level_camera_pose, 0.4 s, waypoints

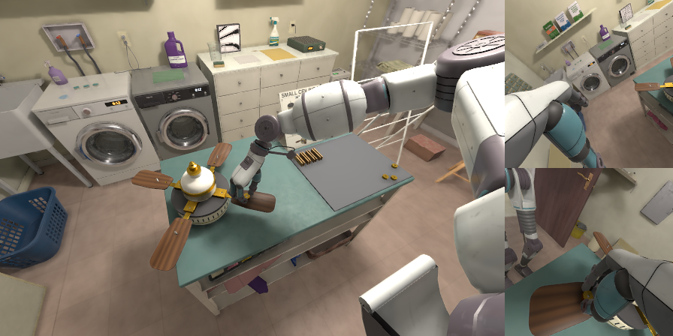R -20 565 412, 1 100 1, -79 1 -61, 13, tips 22 42 153, 34 77 155, 9 74 154. L -592 128 59, 0 100 0, 42 0 -91, 119, tips 21 14 152, 30 -130 154, 6 -130 154. Base. Head -25 46. Camera 686, 0 72 69, 100 0 0
R495641353501600501421501439013t500500500i500500500m500500500 L352532265500600500542500409119t500500500i500500500m500500500 B500500500 E500500

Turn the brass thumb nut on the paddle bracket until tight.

R495641353500600501401500485000t502525492i498487496m499490495
